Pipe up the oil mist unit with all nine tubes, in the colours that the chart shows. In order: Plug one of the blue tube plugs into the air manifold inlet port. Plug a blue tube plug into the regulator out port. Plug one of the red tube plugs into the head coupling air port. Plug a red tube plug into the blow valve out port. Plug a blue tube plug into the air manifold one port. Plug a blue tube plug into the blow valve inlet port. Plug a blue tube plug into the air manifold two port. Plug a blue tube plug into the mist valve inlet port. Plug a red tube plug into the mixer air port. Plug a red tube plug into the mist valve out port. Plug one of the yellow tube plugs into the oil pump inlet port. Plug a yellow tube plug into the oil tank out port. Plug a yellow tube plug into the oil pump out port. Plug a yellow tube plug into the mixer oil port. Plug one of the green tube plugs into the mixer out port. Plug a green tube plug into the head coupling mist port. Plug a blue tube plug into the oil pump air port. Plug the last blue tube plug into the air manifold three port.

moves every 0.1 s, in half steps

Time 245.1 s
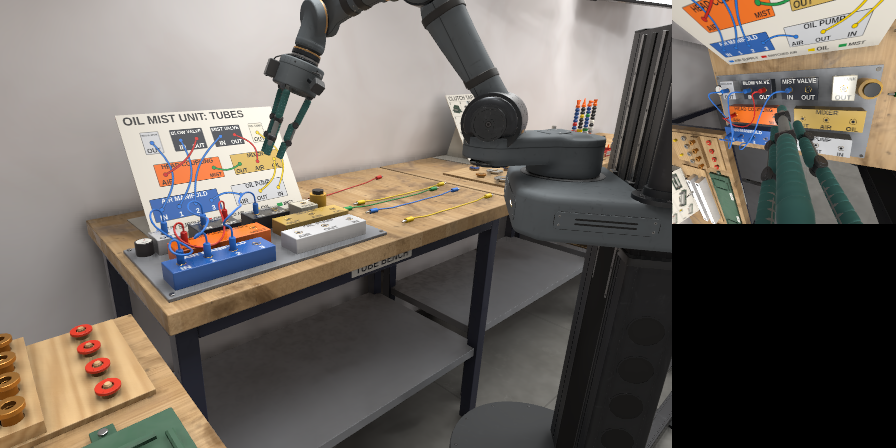C520 R464546499463592488518520596028e542465479

B478469529
B471460538
B466456543
B464456543
B466462540
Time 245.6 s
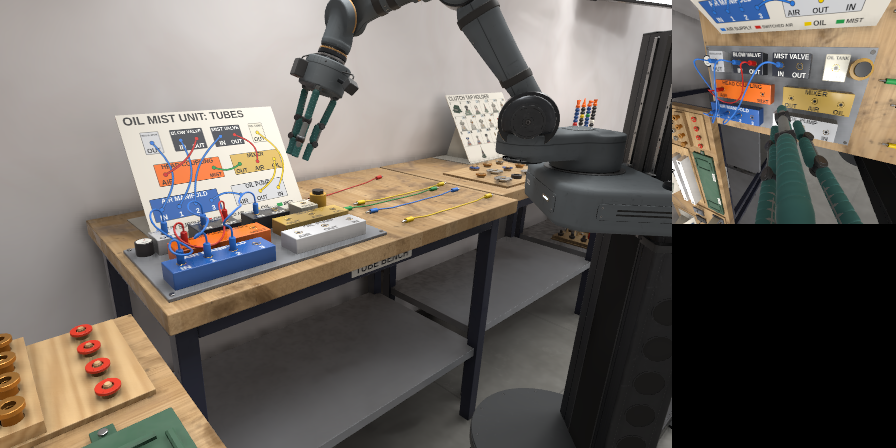C520 R482546492465592483504520598028e561465484

B472471532
B482481521
B492492509
hold
hold
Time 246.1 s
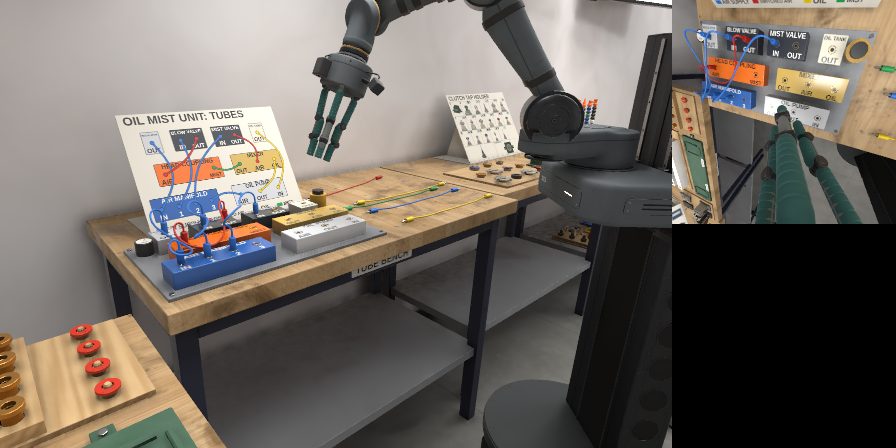C520 R491546489466592480498520598028e571465486

hold
hold
hold
R500500500
hold
hold
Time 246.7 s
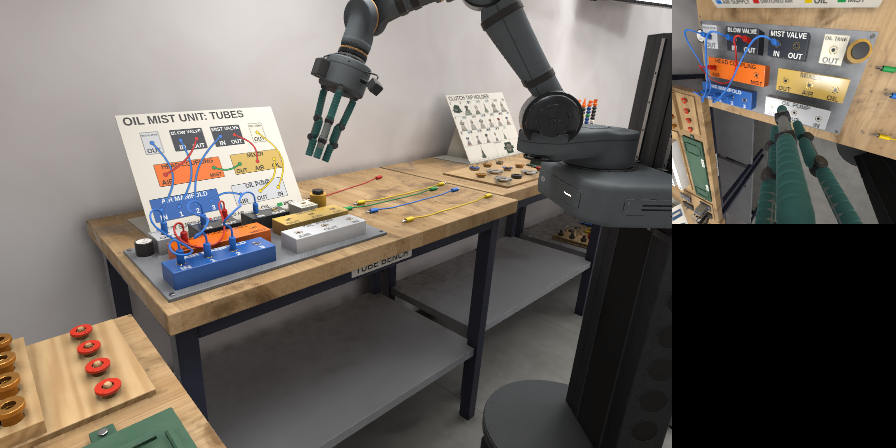C520 R491546488466592480498520598028e570465485

R500504510495508496500
R501510522488516491500
R501514532483522488500
R502516536480526487500
R504516535479528486500
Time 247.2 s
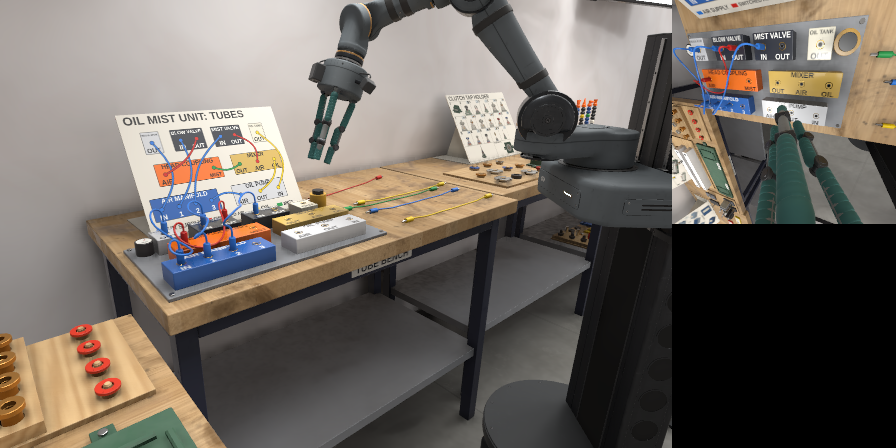C520 R491548494470592475515530594028e567467492

R502516536479528486500
R500518537479528486500
R502518536479528486500
R502516536480528487500
R502514536480528487500
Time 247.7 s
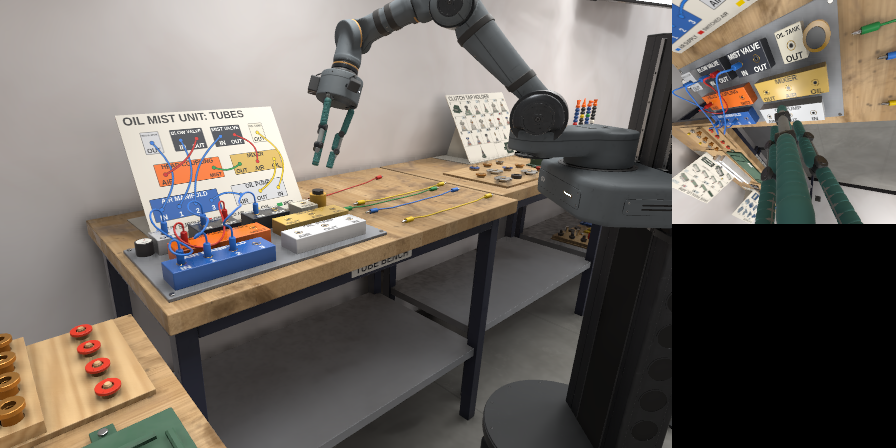C520 R492553504475590465543543579028e561473504

R503516538479528486500
R501516539479526486500
R500516537479526486500
R501516534479528486500
R502516536480528487500
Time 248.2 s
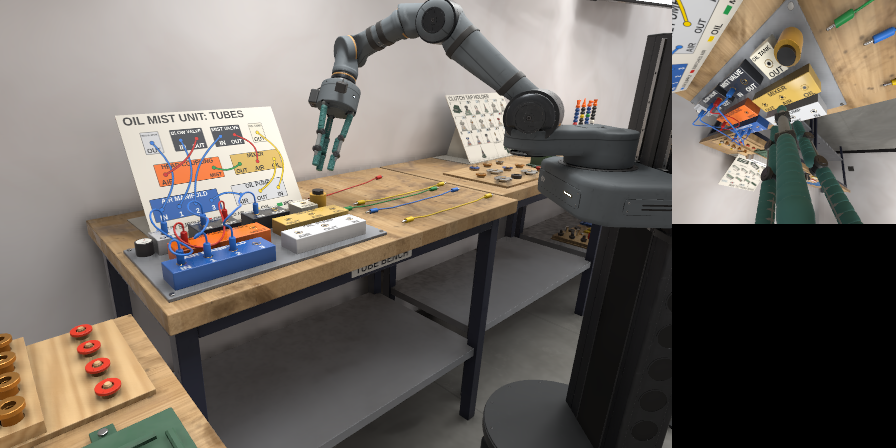C520 R492557514477586454567549556028e557480517

R500516537480528487500
R500516537481528484500
R500516537481528484500
R500516537480528487500
R501516539480528487500
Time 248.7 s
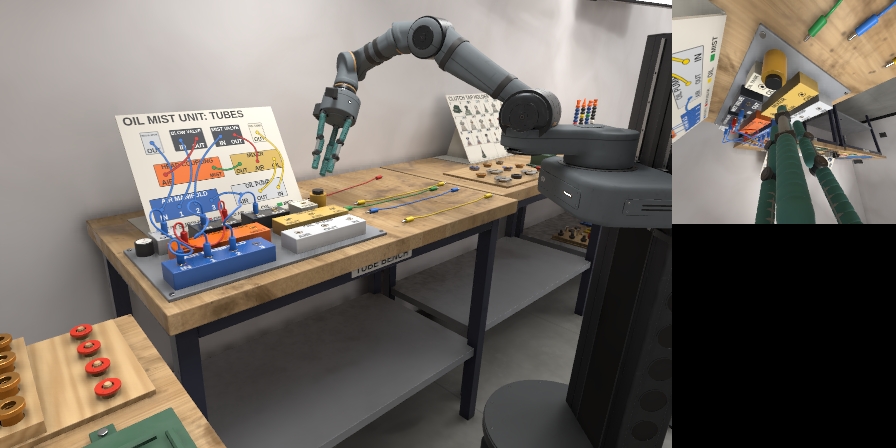C520 R492561524475580445585546527028e556488529

R500516537479528486500
R500516537479528486500
R500516537480528487500
R500516537480528487500
R500516537479528486500
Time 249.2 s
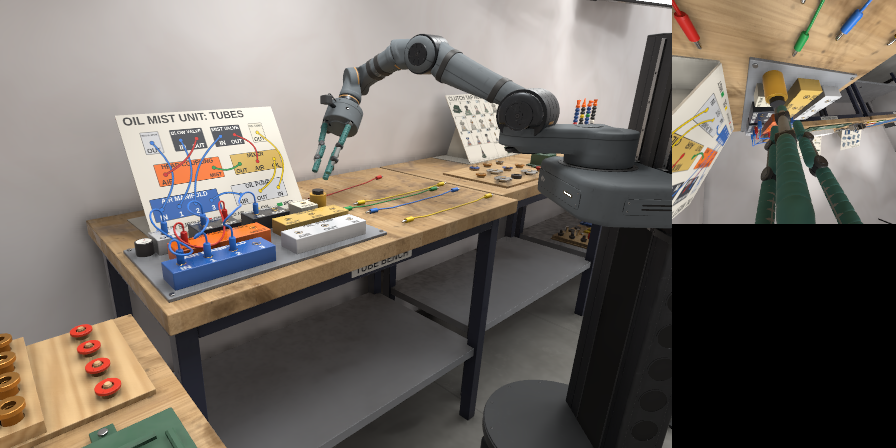C520 R493566534470572438593536496028e556496541

R500518537479528486500
R500516537480530487500
R500516537482530486500
R500516537481528484500
R500518537479528486500
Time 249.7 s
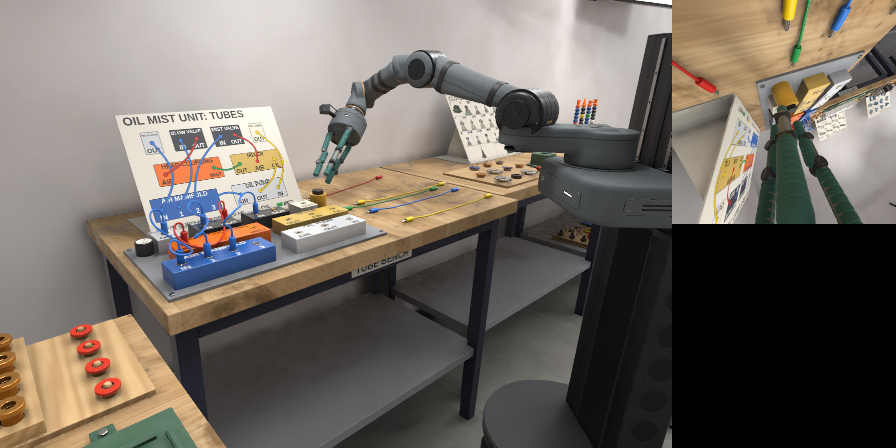C520 R493570544462565434592518465028e559505551

R500518537480528487500
R500518537480528487500
R502518536480528487500
R504518535479528486500
R504518532481528484500
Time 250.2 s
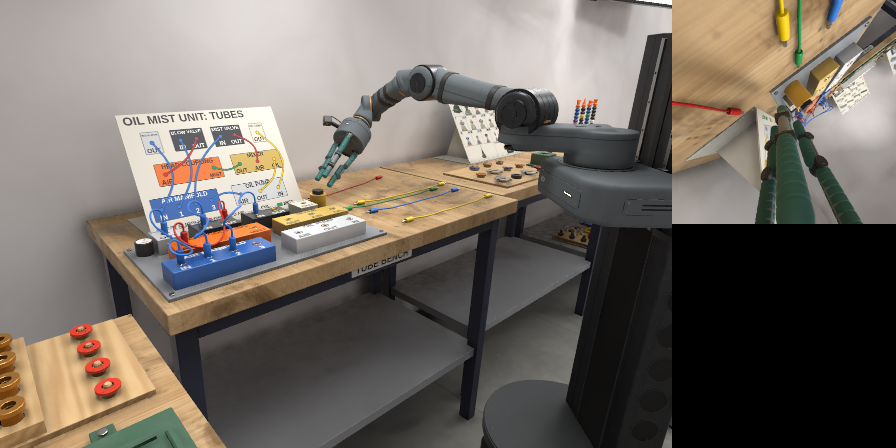C520 R493575554453558433581498441028e562513559

R504518532482528486500
R504518535482530486500
R503518538479530486500
R499518538479528486500
R495518541480528487500
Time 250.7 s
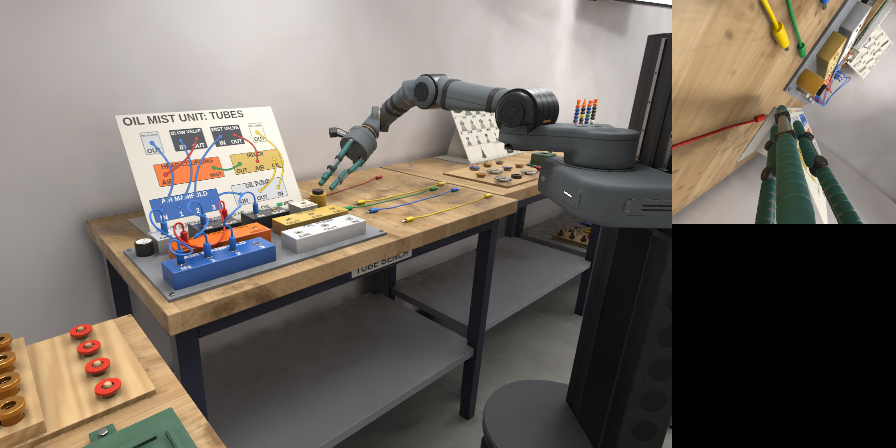C520 R494580563443552437561475425028e566519565

R495518541482526486500
R495518541482526486500
R495514534484522489500
R496510525490516493500
R498504514495510496500
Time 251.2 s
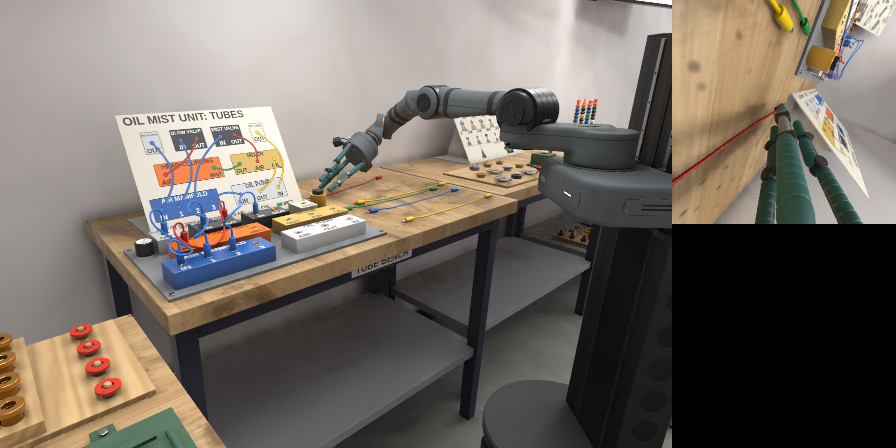C520 R493584572437550441542458420028e570526569

R499502506
hold
hold
R485506484
R470512470502502499500
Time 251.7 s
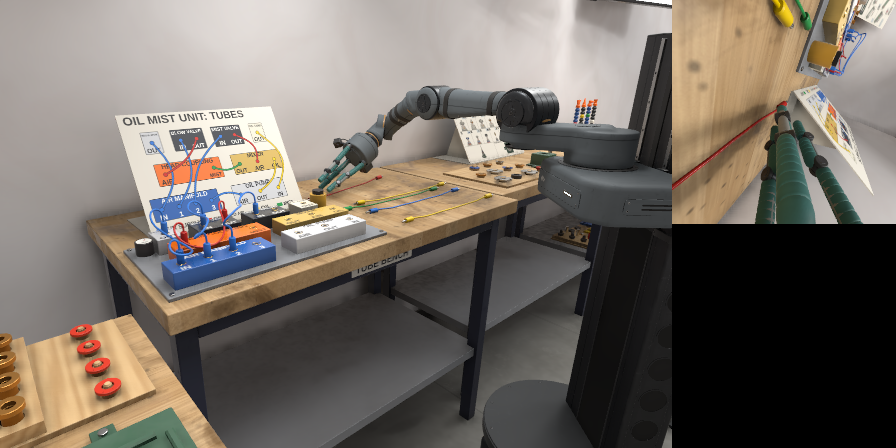C520 R492585572435550442539456419028e569526569

R463516463
R469516468
R481516482e487514482
R491514492
R496510495
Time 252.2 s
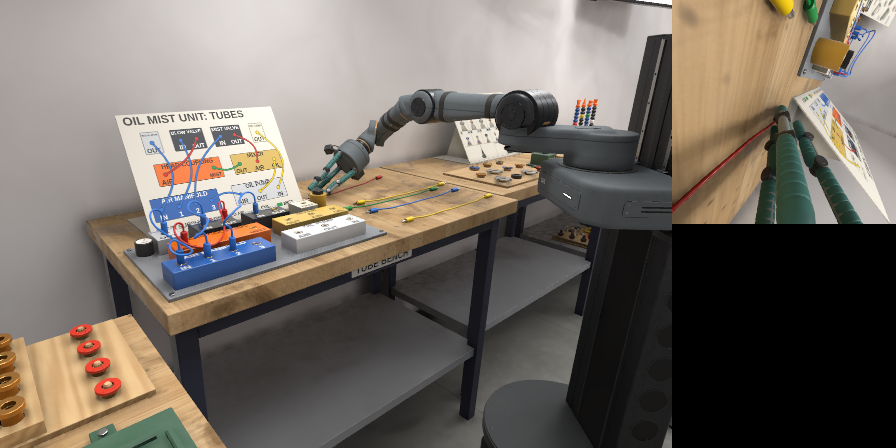C520 R485589565435550443538457418028e564528563

R498506497
hold
R499506496500500500500
R499506496500500500497
hold
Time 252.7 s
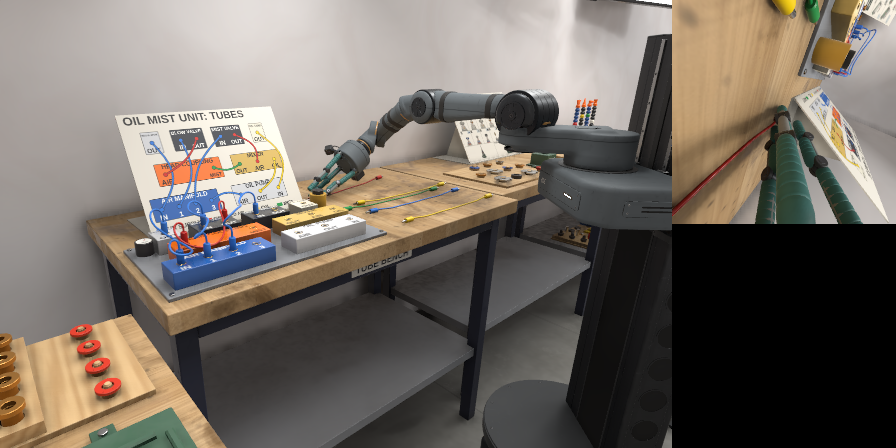C520 R485589565434550443538457418028e564528563

hold
hold
R499502498
R499498498499500498497
R500502500
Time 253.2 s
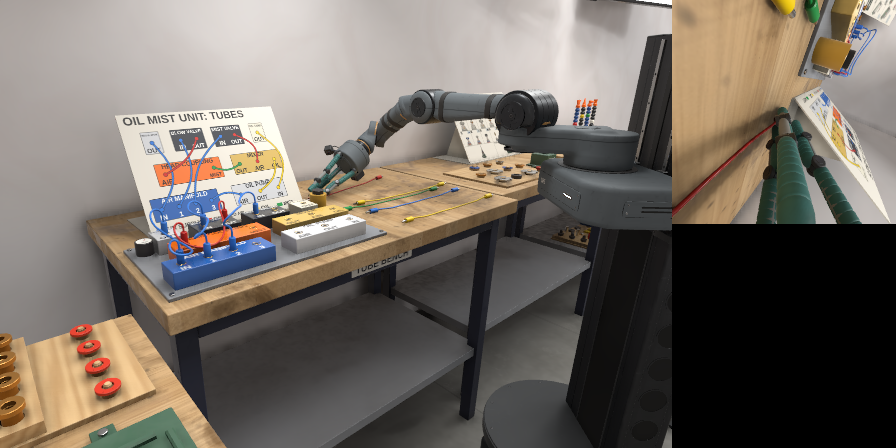C520 R485589565435550443538457418022e564528563

R501506502
hold
R503506500
R503506500500500500497
R503508500502500499490
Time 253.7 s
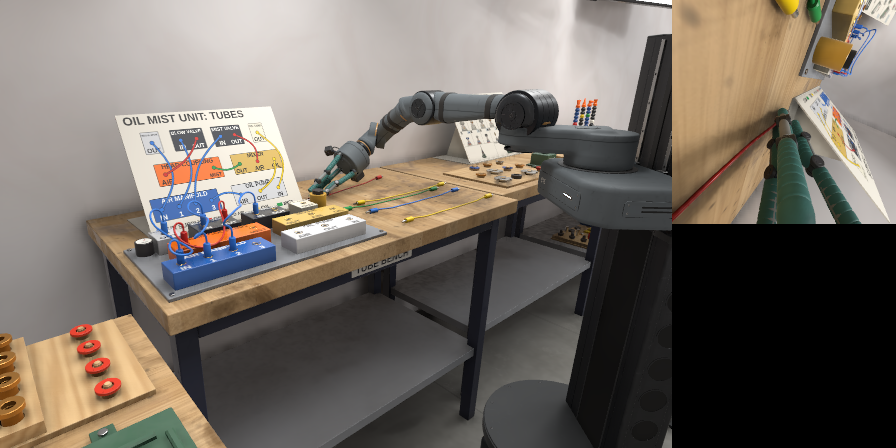C520 R485589565434549443538457418018e565529563

R503506500500500497481
R503506500
hold
hold
hold
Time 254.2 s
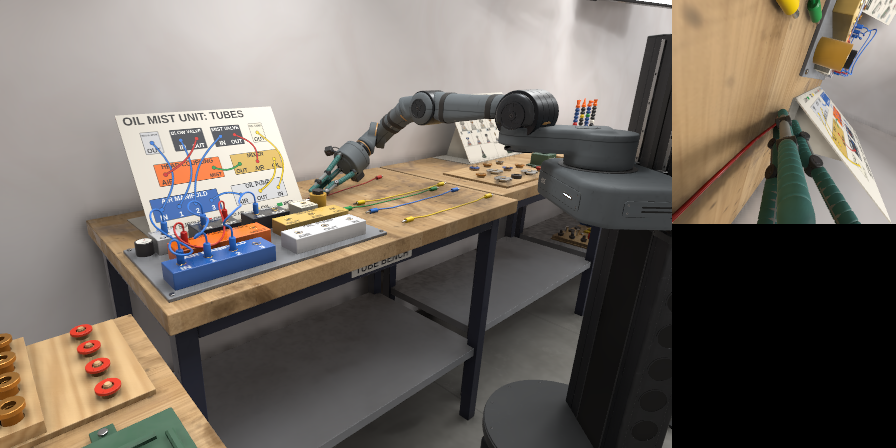C520 R485590565434550443538457418016e565529563

hold
hold
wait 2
R502490499
R500472497
R496444495
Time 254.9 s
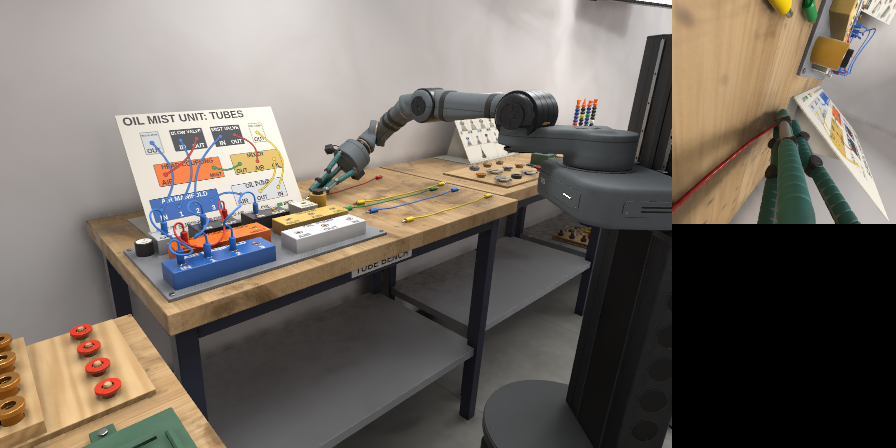C520 R485587565434550444537457418015e565526563

R495432494
R498452497
hold
hold
hold
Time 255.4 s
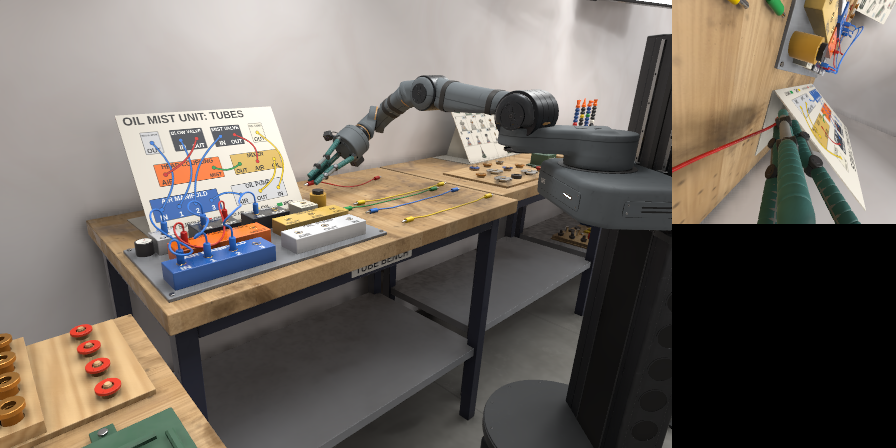C520 R484578564435550443537457418015e564519561

hold
hold
hold
hold
R510462493509500498500
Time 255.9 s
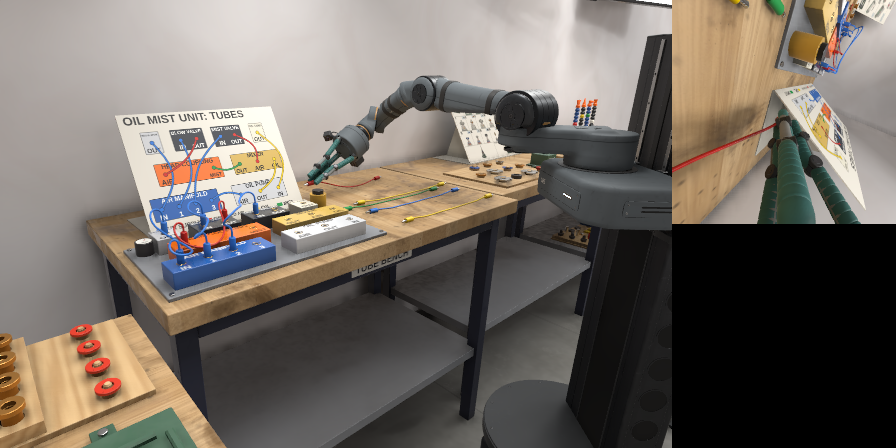C520 R485577564435551444537457418015e564519561

R520424487518500494500
R527400480524500489500
R529398478526500488500
R530400483526500488500
R530398483524498489500
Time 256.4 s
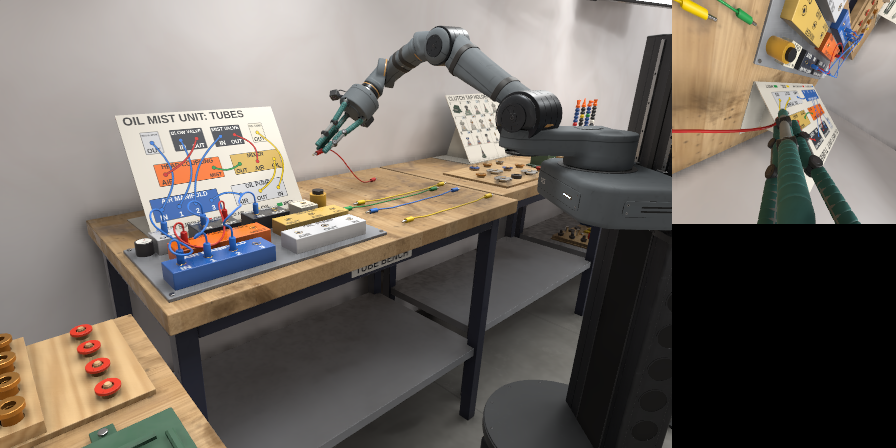C520 R492551560438567459533474409015e569490545

R530398483524498489500
R530398483524500489500
R528398481524500489500
R528398481524500489500
R530400477526500488500
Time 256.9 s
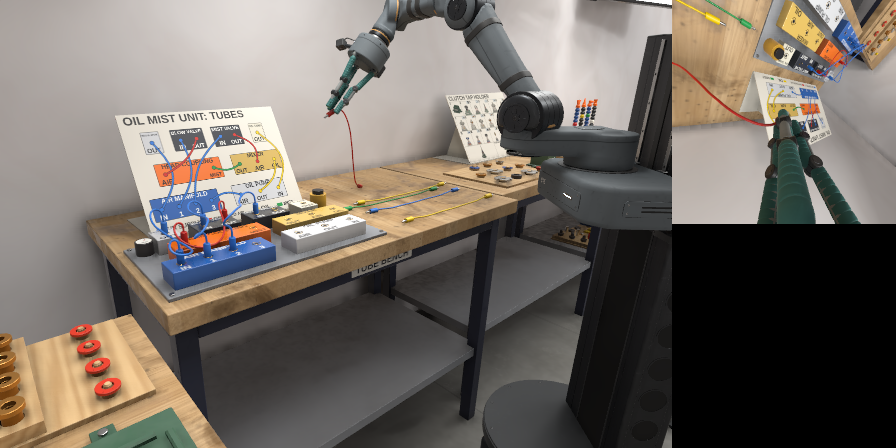C520 R500524555445580476531493405015e576471528

R534406469526500488500e517458435
R540416450526498488500
R543432433526496488500
R547454420524496489500
R549474411520496490500
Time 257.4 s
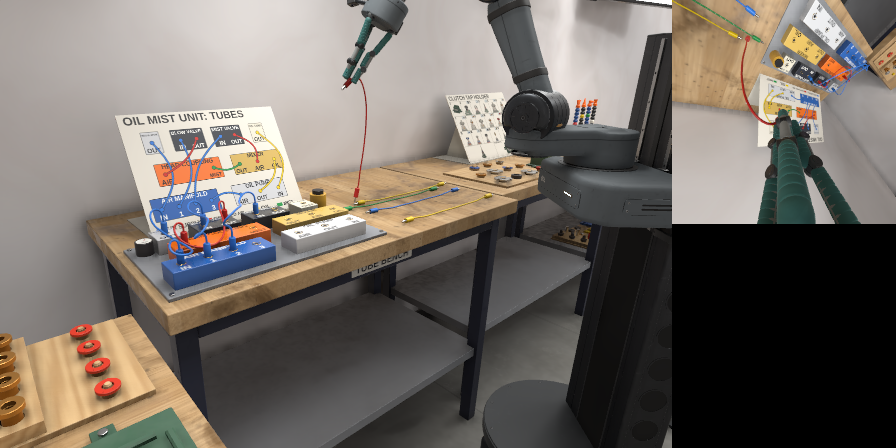C520 R510507542451587494532511406015e584460505

R548490404517494490500
R549500401517492490500
R549506401517494490500
R546506401516494491500
R546506401514494489500
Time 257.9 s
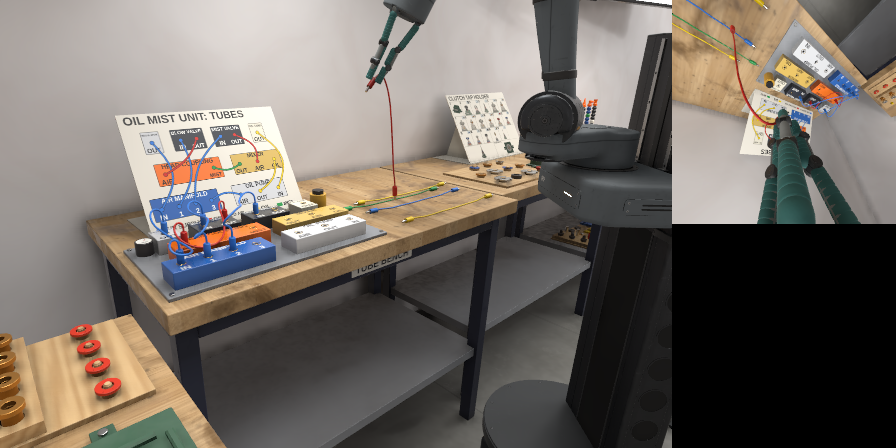C520 R523506513458590507539525411015e600455478

R546506401514494489500
R547506403516494491500
R546506401516492491500
R544506402516492491500
R544508402513494490500
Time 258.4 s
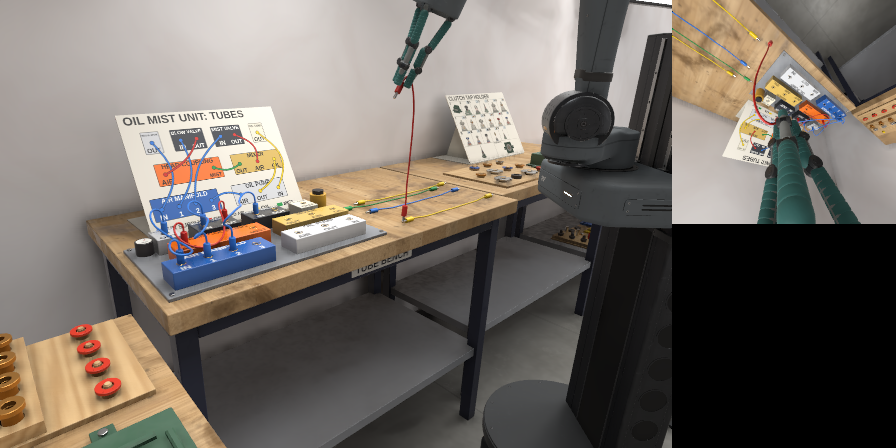C520 R534508489463591517545534417015e617454462

R537516403516494491500
R528528404516492491500
R510548410516490491500
R490562420514488489500
R472576436513488490500
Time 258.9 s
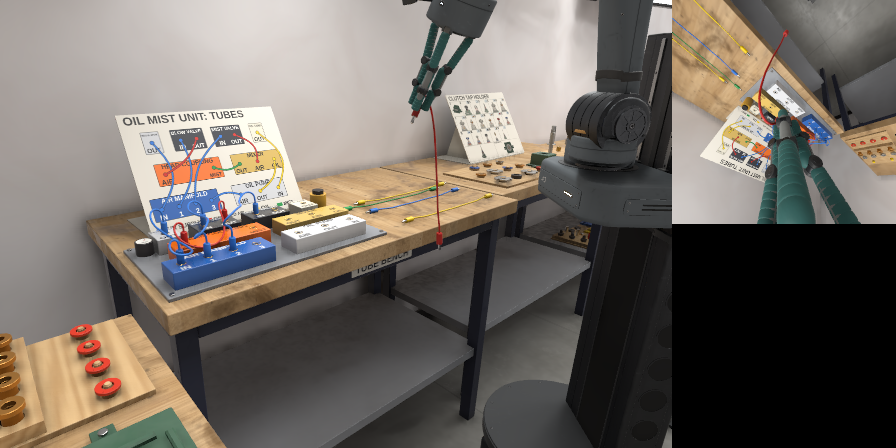C520 R538519463470591529556541428015e619454454

R459584451511490492500
R451586461510490493500
R448586467508490494500
R444586469508490494500
R445586473508488494500
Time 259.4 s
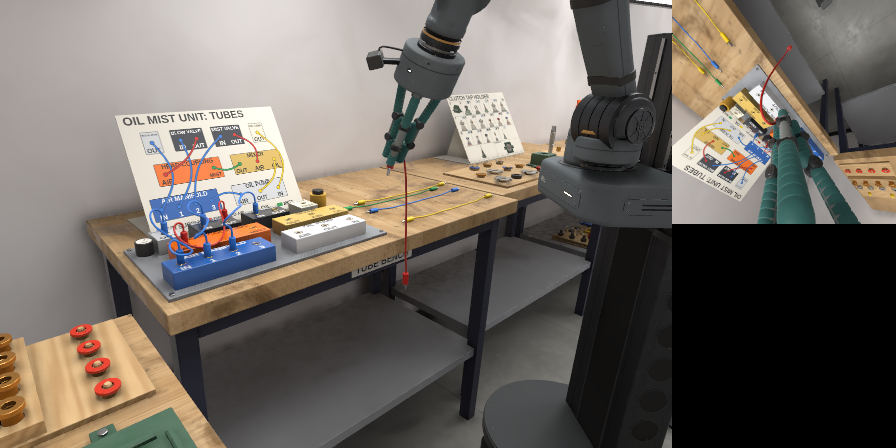C520 R525543453474590536565544438015e600460445

R444584482508488494500
R444576495508486494500
R444564509508486491500
R450554523508486491500
R451542539507486492500
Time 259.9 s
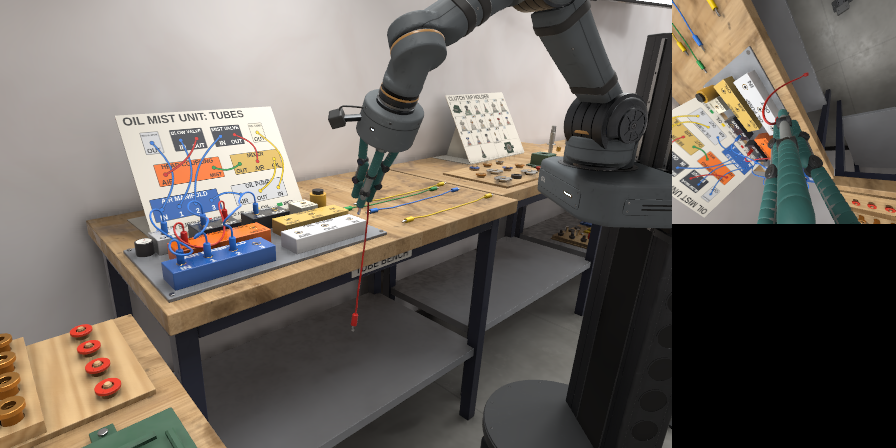C520 R511561454477588542575543450015e580471440

R452528553505486494500
R453516565505488494500
R454506572507490492500
R450494580507492492500
R447484587507496492500
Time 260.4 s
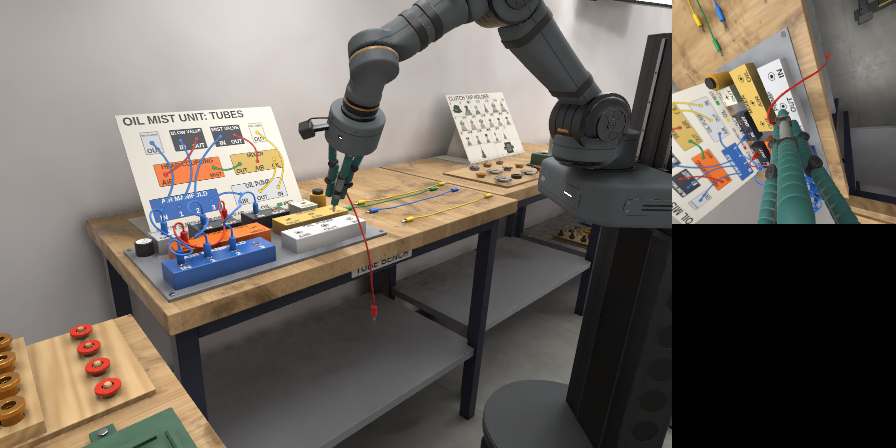C520 R498563472480587545583540460015e567476448

R448478594505498494500
R451478589505498494500
R469486556
R489494518502500499500
hold
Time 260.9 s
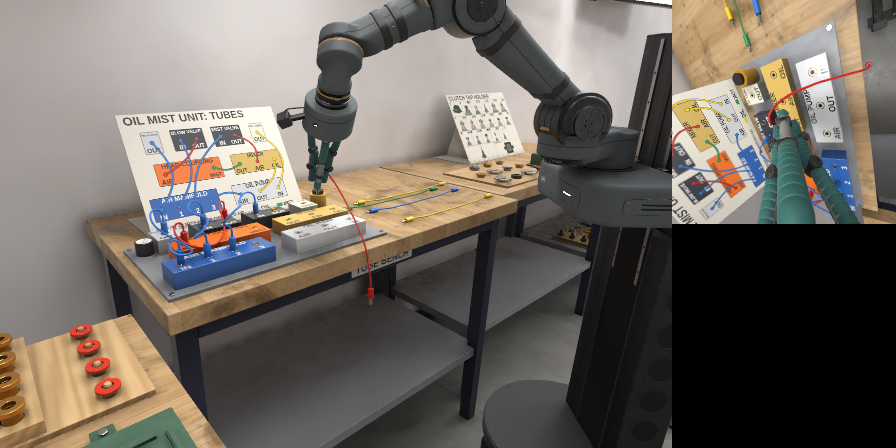C520 R490559487484587547584537461015e558479458

hold
hold
R486518531502500499500
R472536553502500496500
R477550547
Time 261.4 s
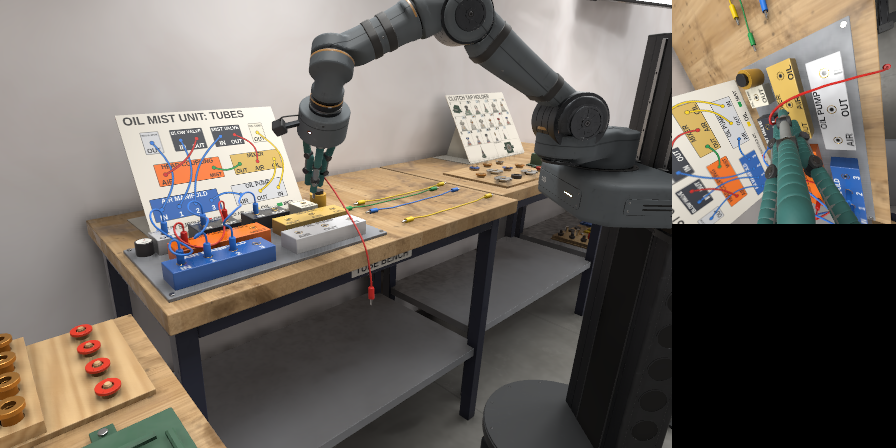C520 R486564494486586549585536461015e554482461

R490550523
R500530503
hold
hold
R500500503
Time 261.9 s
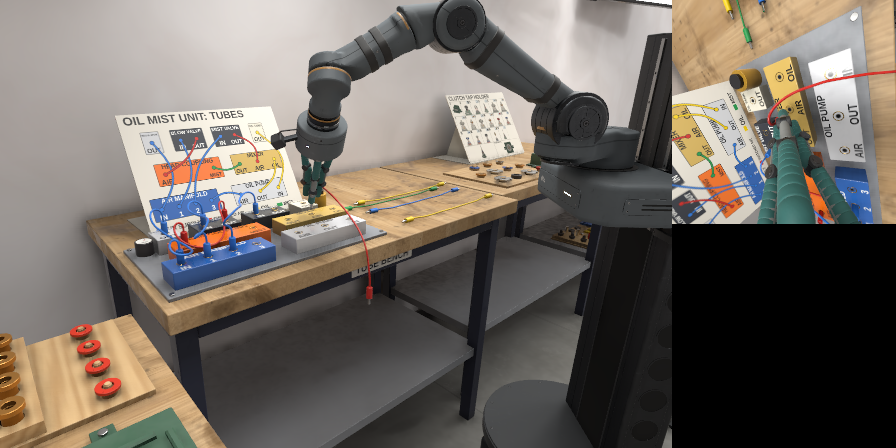C520 R486570496485586548585536462015e552485462

hold
hold
hold
hold
hold
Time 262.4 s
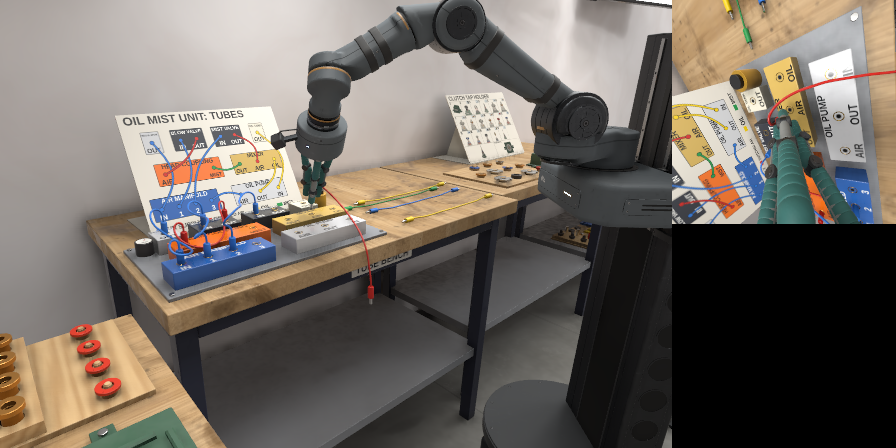C520 R486570496485586548585536462015e552485462

hold
hold
hold
hold
hold
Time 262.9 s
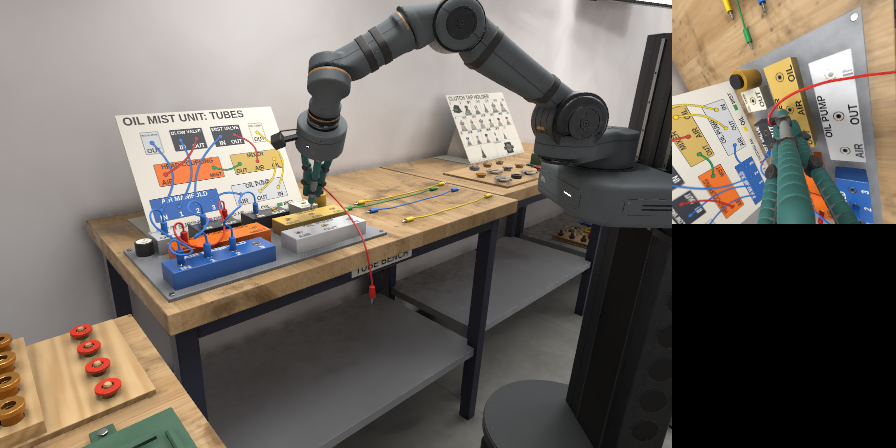C520 R486570496485586548585536462015e552485462

hold
hold
hold
hold
hold
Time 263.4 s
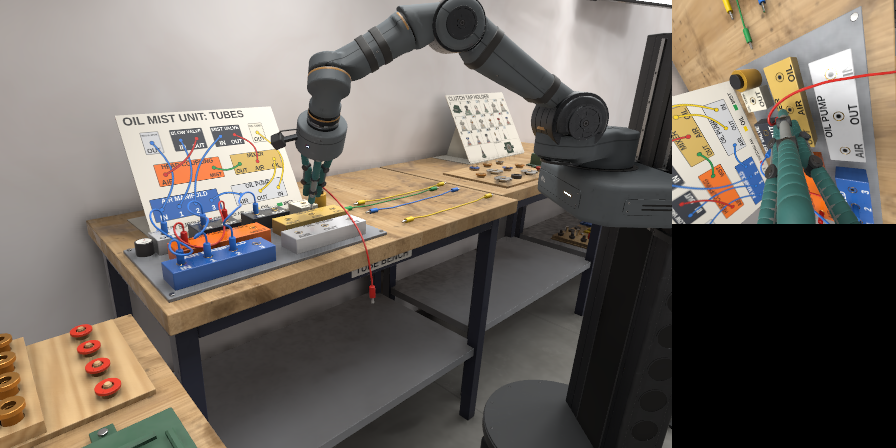C520 R486570496485586548585536462015e552485462

hold
R497508500503500498500
R496514501505500494500
R496518501
R500516503
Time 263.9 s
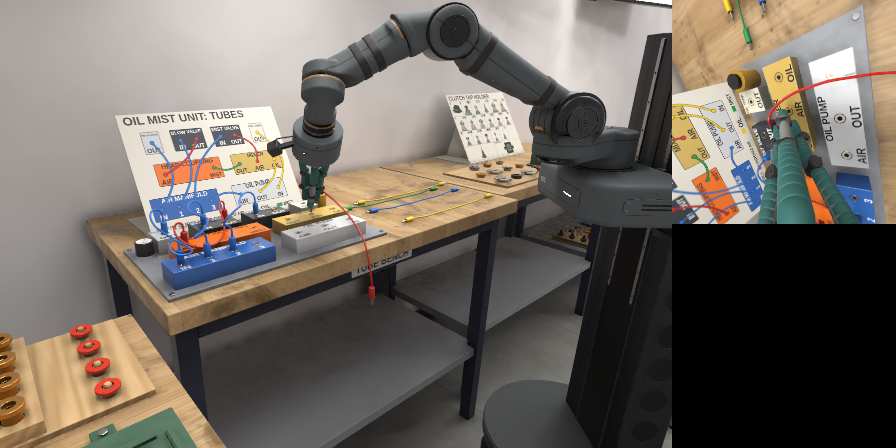C520 R485573496488585551586534462015e549489462

R502512503
R501510502
R500510500
R500510500
hold
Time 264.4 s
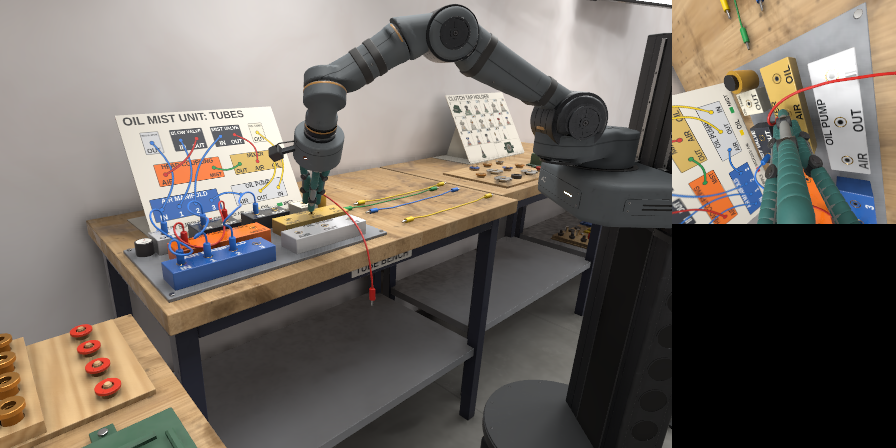C520 R485575496487585551586535463015e549490462

hold
hold
R500510500499496498500
R502516499499492498500
R503518500500488500500
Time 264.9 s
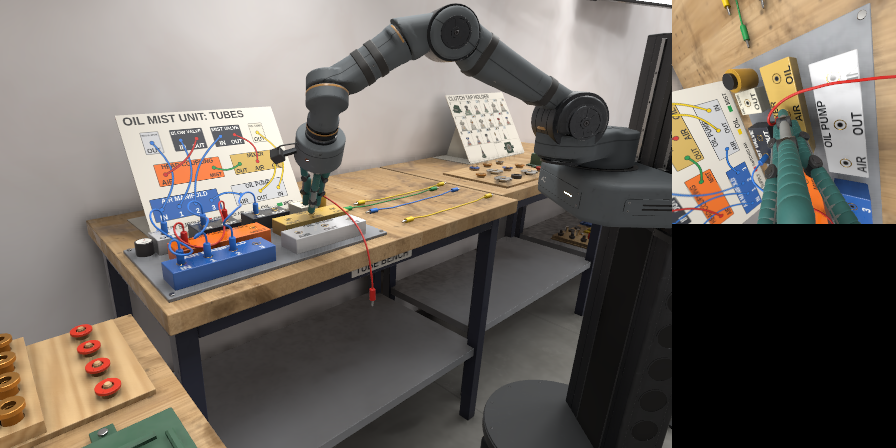C520 R486576496485585551587535466015e550489461

R504520499500484500500
R504522499499480498500
R504524499496478495500
R504522502496478495500
R504520502498478497500
